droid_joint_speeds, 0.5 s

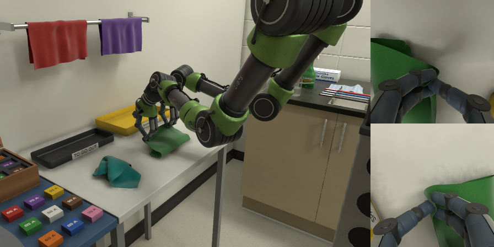R joints -6 21 85 -10 -66 -165, 666 -175 52, 3 0 -100, -99 14 -3, 0, tips 0 -6 143, 12 7 145, -12 6 145. L joints -26 27 76 -22 -67 -147, 652 -16 53, 3 0 -100, 100 8 3, 0, tips 0 2 140, 12 -3 144, -12 -1 143. Torso joints 660. Base. Camera -88 822 549, 52 -77 -37, -83 -56 2

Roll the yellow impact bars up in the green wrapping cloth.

[0.01, 0.01, -0.15, 0.00, 0.10, 0.02, 1.00, 0.000, 0.000, 0.000, 0.000, 0.000, 0.000, 0.000, 0.000, 0.000, 0.01, 0.03, -0.17, 0.00, 0.08, 0.03, 1.00, 0.000, 0.000, 0.000, 0.000, 0.000, 0.000, 0.000, 0.000, 0.000, 0.000, 0.000, 0.000, 0.000]
